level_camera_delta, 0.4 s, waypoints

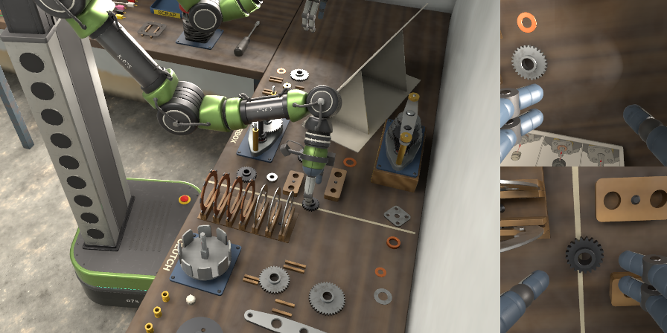R 144 978 856, 1 100 1, 27 -1 96, 58, tips 0 -38 146, 12 37 147, -12 37 147. L 201 885 1493, 0 100 0, 50 0 87, 67, tips 0 43 145, 12 -42 147, -12 -42 147. Base. Camera 1863, -1 72 69, 100 1 0

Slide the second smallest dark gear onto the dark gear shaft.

R501509500500501500476t500510498i500491498m500491498 L500500500500500500501t500501500i500500500m500500500 B500500500
